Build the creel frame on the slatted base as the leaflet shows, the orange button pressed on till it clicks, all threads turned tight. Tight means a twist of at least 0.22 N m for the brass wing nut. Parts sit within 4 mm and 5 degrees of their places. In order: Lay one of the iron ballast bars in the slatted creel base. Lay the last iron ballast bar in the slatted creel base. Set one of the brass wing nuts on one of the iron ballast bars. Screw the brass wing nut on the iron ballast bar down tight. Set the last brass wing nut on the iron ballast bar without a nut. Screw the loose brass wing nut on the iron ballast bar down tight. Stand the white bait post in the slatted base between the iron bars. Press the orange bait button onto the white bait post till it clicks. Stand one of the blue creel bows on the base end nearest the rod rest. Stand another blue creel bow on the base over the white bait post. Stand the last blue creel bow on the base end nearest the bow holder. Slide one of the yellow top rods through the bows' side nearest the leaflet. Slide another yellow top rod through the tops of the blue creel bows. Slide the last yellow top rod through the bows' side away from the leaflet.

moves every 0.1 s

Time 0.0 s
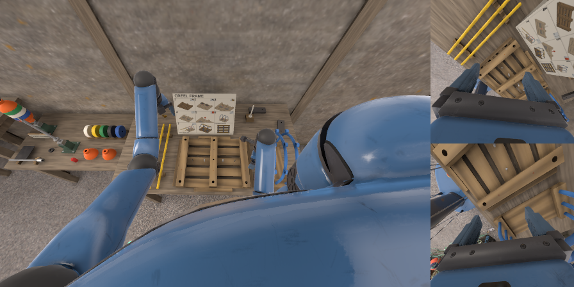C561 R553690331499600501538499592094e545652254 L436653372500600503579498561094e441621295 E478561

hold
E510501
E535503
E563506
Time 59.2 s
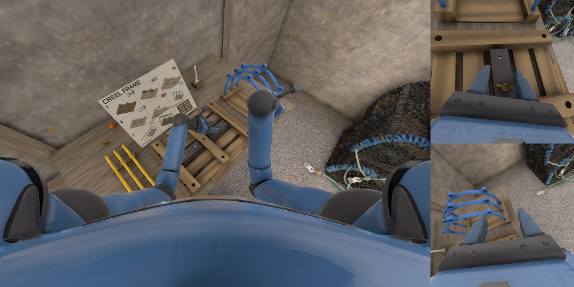C563 R564619356553564556556522420066e546646278 L500678368563569535548500412052e451649270 E500563

L492500494
L483500490
L477500495
L474501503499500500500
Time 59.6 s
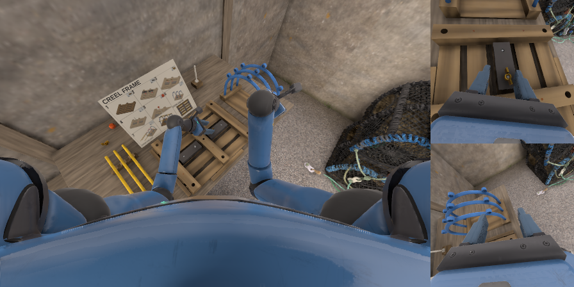C563 R564619356553564556556522420066e546646278 L494678366563569535549501413052e449650267 E500563

L481501514
L494500521
L507500520
L517501515
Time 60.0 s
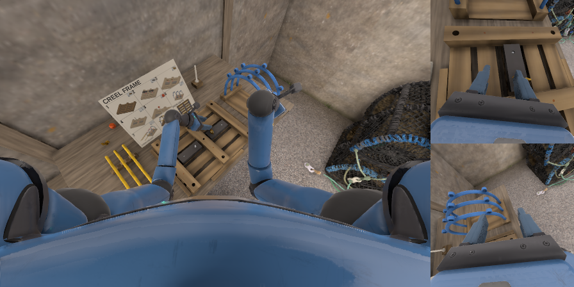C563 R564619356553564556556522420066e546646278 L492678374563570534548500412052e449648274 E500563

L524501505
L526502495
L517501485
L506500478
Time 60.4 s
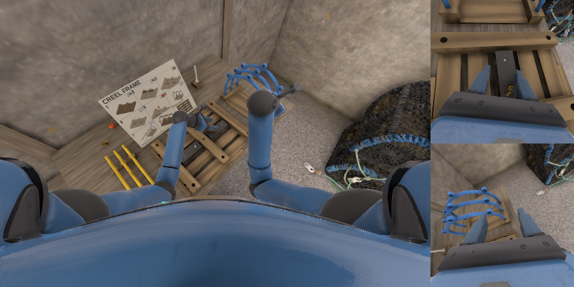C563 R564619356553564555556522420066e546646278 L499678370563570535549500413051e451649273 E500563

L493501479
L483501485
L477501495
L475502506
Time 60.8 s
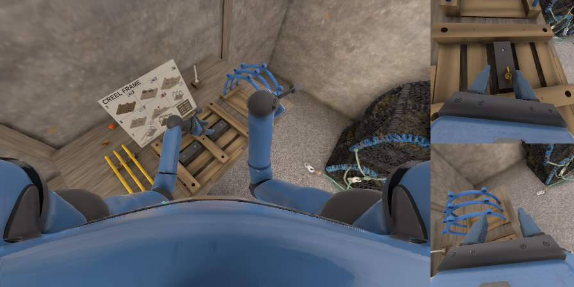C563 R564619356553564556556522420066e546646279 L492678367563569535549500413052e449650267 E500563

L484501516
L497500522
L509500520
L518501512
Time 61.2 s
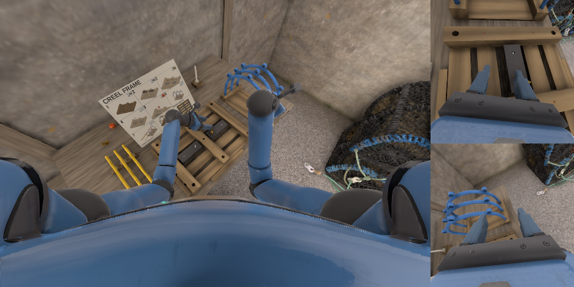C563 R564619356553564556556522420066e546646279 L492678374563570535548500412052e449648274 E500563

L524501502
L525501493
L515501484
L502500477
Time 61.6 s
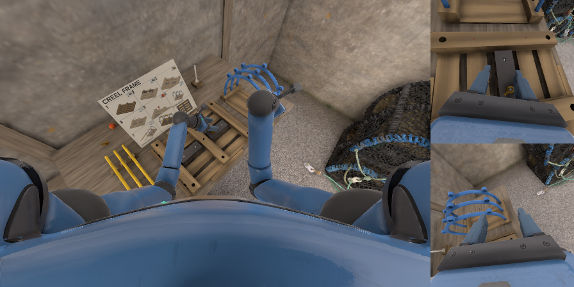C563 R564619356553564555556522420066e546646278 L500678370563570535549500413052e450649272 E500563

L489501479
L481501487
L476502498
L476502509
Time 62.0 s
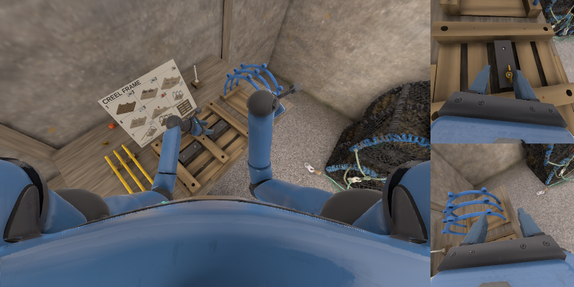C563 R564619356553564556556522420066e546646279 L493678366563569535549500413052e448650267 E500563

L486500518
L500499522
L513500518
L521501511
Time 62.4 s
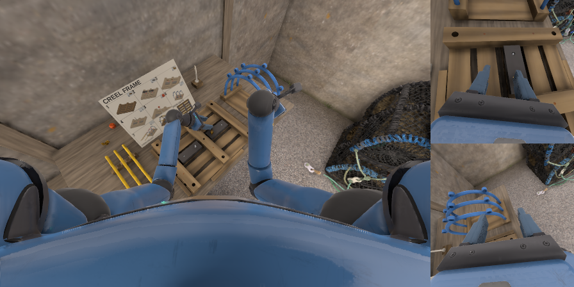C563 R565619356553564556556522420066e546646279 L493678374563570535548500412052e449648275 E500563

L524502499
L522501490
L511500482
L499500478
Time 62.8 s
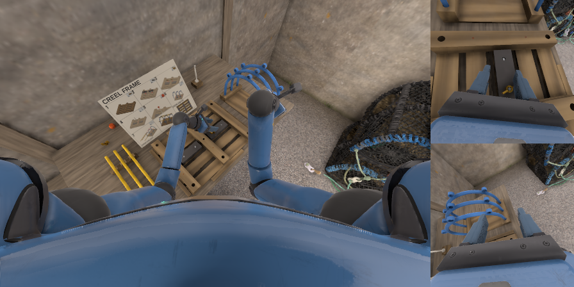C563 R564619356553564555556522420066e546646278 L500679369563570535549500413052e450649271 E500563

L487501481
L478501490
L475502501
L477502511
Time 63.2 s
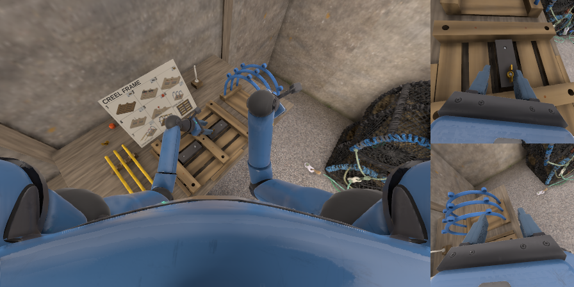C563 R564619356553564556556522420066e546646279 L491679367563569535549500413053e448650267 E500563

L489500518
L503499522
L516500517
L523500508
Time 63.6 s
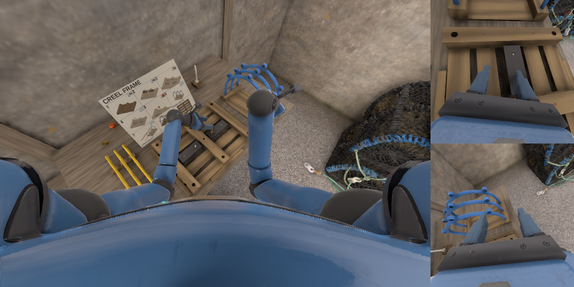C563 R565619356553564556556522420066e546646279 L494679374563570534548500412052e449648275 E500563

L524501497
L522501489
L510500481
L497500478
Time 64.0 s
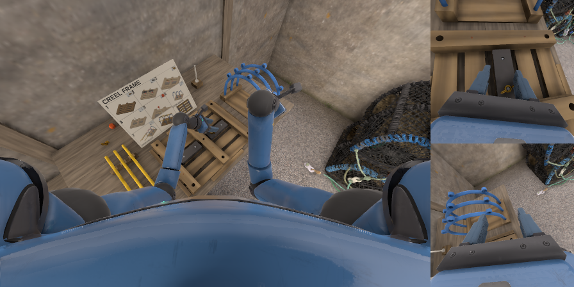C563 R564619356553564555556522420066e546646278 L500679369563570535549500413052e450649271 E500563

L494501486
L497501495
hold
hold
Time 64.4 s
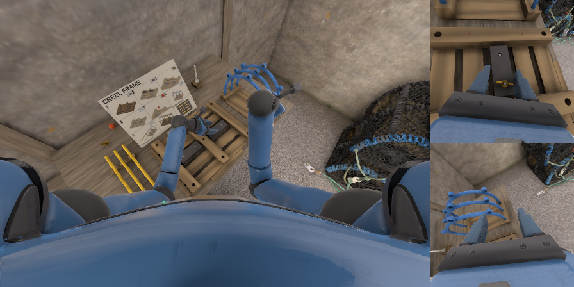C563 R564619356553564556556522420066e546646278 L499679367563569535549500413052e450650268 E500563

L505501499
L508502498500498500500
L503502496500489500500
L496502493500480501500
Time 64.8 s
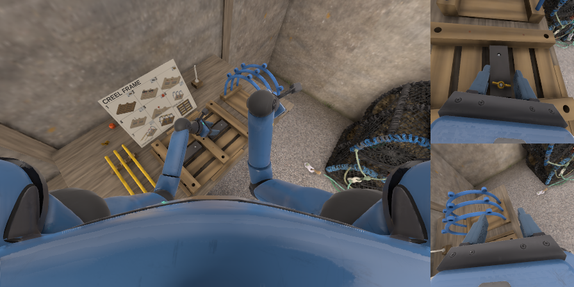C563 R564619356553564555556522420066e546646278 L500680365558570542559500419052e450650265 E500563

L493501494501478500500
L493501496501481499460
L495502498500489500460
L498502500500497500460
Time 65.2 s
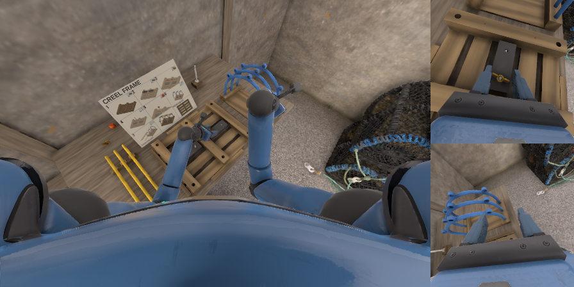C563 R564619356553564556556522420066e546646279 L498680364547569555576500435040e449652256 E500563

L500501501500500500460
L501501500500500500490
L501501500500500500490
L501501500499500500490
hold
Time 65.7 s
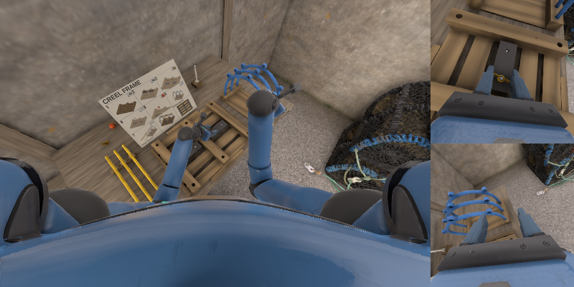C563 R564619356553564556556522420066e546646279 L498680364547569555576500435038e449652256 E500563

hold
hold
L501501500500501500500
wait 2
L502501499500506500500
L502501499500511500500
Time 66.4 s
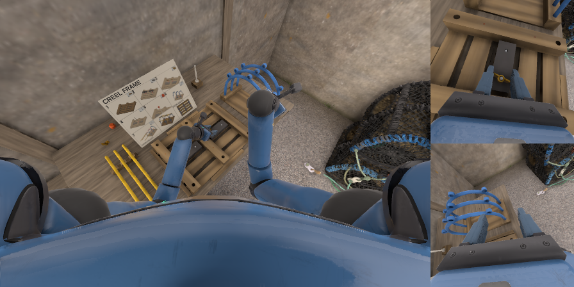C563 R564619356553564556556522420066e546646278 L498680364550569552572500431038e449652256 E500563

L502501499500515500500
L502501499500518500500
L502501498500519500500
L502501498500519500500
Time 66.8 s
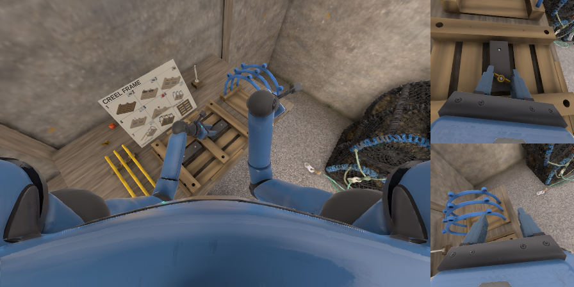C563 R564619356553564556556522420066e546646278 L498680364560569540556500417038e449651262 E500563

L502501498500517500500
L502501499500513500500
L502501499500508501500
hold
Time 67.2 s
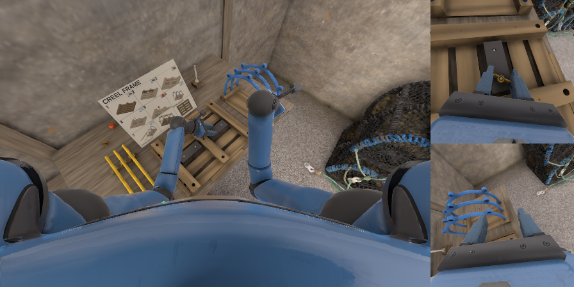C563 R564619356553564556556522420066e546646278 L499680363565570530541500409038e449650267 E500563

L501500499500503500500
hold
hold
L501500499500502500514
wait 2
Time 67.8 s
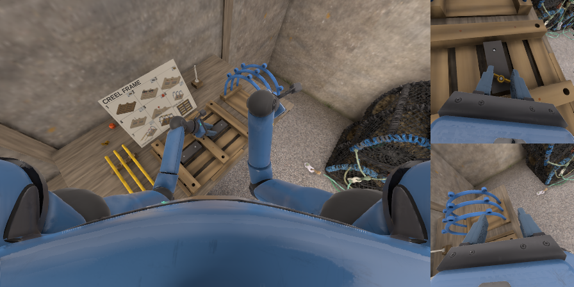C563 R564619356553564556556522420066e546646278 L499680363566569530541500409038e449650267 E500563

hold
hold
hold
L499498500
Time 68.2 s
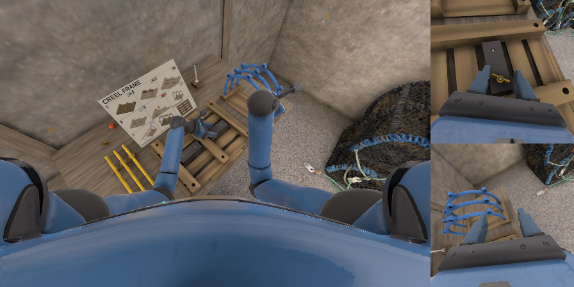C563 R564619356553564556556522420066e546646278 L499680363566569529539500408052e449650268 E500563

L495486499
L489474498500500500504
L475475499500496501500
L459482501499491502500
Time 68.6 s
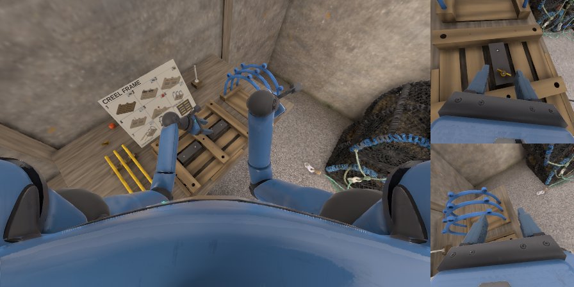C563 R564619356553564556556522420066e546646278 L490671363564570532544501410056e448650267 E500563

L447490501499488502500
L441496501499486502500
L439500498499485503500
L438500494499485503500
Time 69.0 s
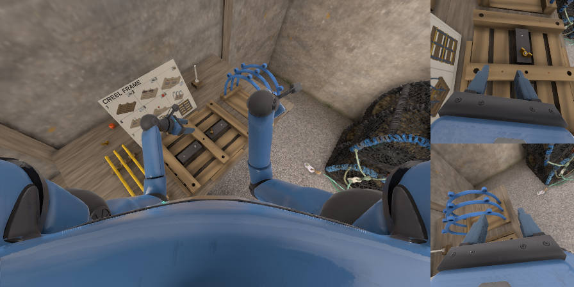C563 R564619356553564556556522420066e546646278 L464669362553573543562501421056e445651263 E500563

L438499490498485503500
L439498487498484503500
L441499482498483503500
L442499478498483502500
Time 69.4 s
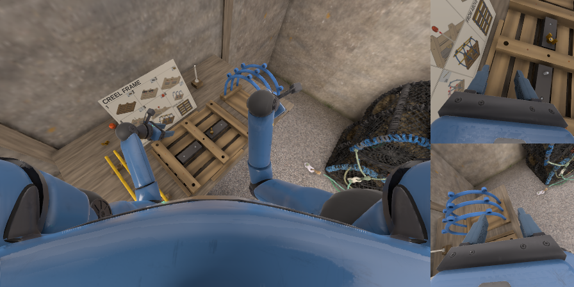C563 R564619356553564556556522420066e546646278 L437668356539576553579502439056e443652257 E500563

L443498474498483502500
L444498473497482503500
L447500475497481502500
L448501479498480501500
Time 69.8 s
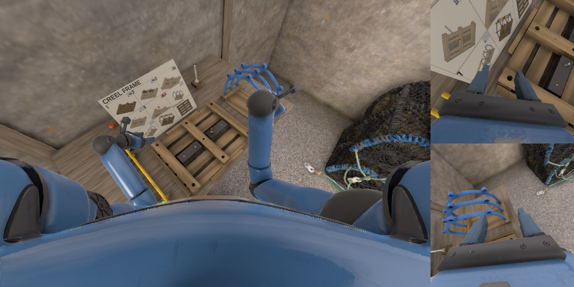C563 R564619356553564556556522420066e546646278 L413668345522578558593502463056e444652252 E500563

L448504484499478501500
L448506489499477501500
L446509495500477500500
L444511501501476500500
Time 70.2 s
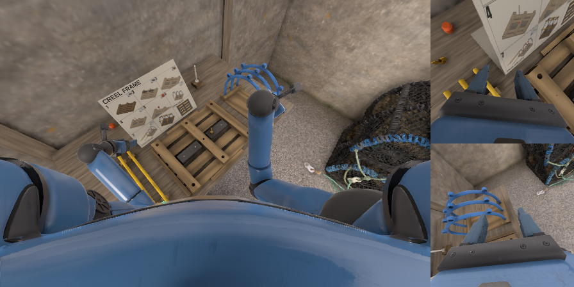C563 R564619356553564556556522420066e546646278 L389671341501579562600502497056e443652252 E500563

L442512507502475500500
L440513510503475500500
L438513511505474501500
L439512511506475502500
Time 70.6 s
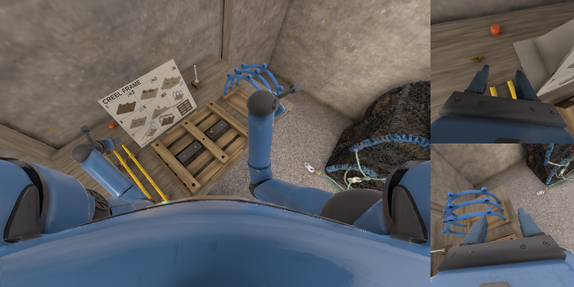C563 R564619356553564556556522420066e546646278 L362676345477575562594500535056e436651257 E500563

L448509508505479502500
L459506504504484502500
L474504502503490502500
L488501502502495501500
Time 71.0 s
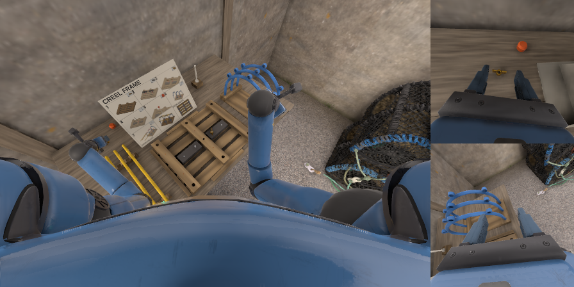C563 R564619356553564556556522420066e546646278 L347679347463571560585500553056e430650261 E500563

L495500501
L498500500500499501500
hold
hold
hold
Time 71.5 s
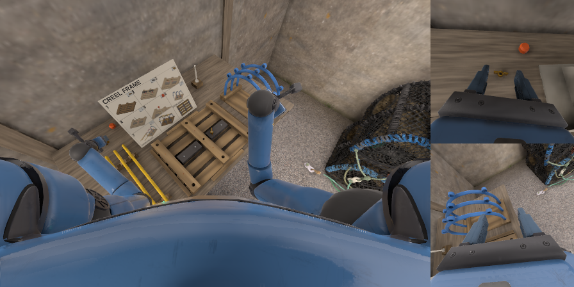C563 R564619356553564556556522420066e546646278 L346679347462571560584500554056e430650262 E500563

L497511504500499500500
L494522508500498500500
L493526510500498500500
L494524509500499500460
